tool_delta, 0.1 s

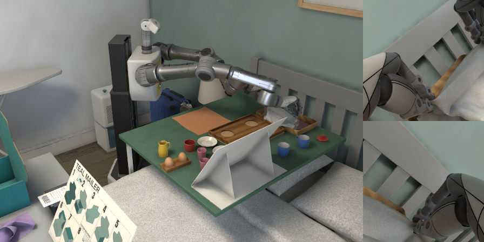R 605 864 1711, 52 85 9, 80 -51 32, 0, tips 17 41 136, 25 53 135, 6 52 136, -11 51 132. L 491 863 1861, 41 91 8, -90 42 -15, 0, tips 17 -42 136, 27 -54 136, 6 -53 136, -11 -51 132. Base. Camera 978, -1 47 88, 100 1 0

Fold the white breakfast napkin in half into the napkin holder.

R505505512499497500500t503525491i496487495m500493496 L494494511500500500500t503474490i495513494m500508496r500499500 B500500500
